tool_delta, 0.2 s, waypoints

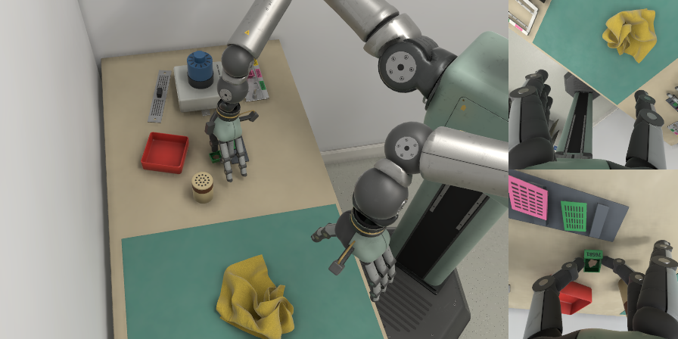R -51 1071 818, -15 98 -11, 55 -1 -84, 24, tips 0 -22 145, 23 91 138, 0 20 146, -23 91 138. L 212 826 388, 0 100 0, -74 0 67, 126, tips 0 76 145, 23 -74 147, 0 -74 147, -23 -74 147. Base. Camera 1101, 3 81 58, 100 -4 0

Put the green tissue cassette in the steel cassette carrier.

R506491467501499501485t500505498i500499501m500492497r500499500 L500500500500500500500 B500500500
